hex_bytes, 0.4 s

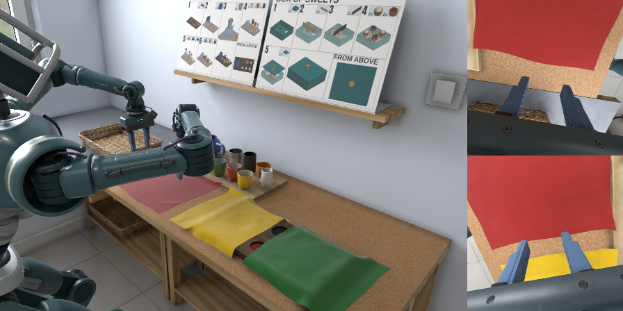R -152 539 1095, -6 100 6, 70 0 71, 47. L -342 512 1261, 3 100 -1, -74 1 -67, 46. Base. Camera 631, 0 40 92, 100 -1 0

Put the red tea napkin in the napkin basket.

80280283E8008008009A79517829817DE8B0718941800800800
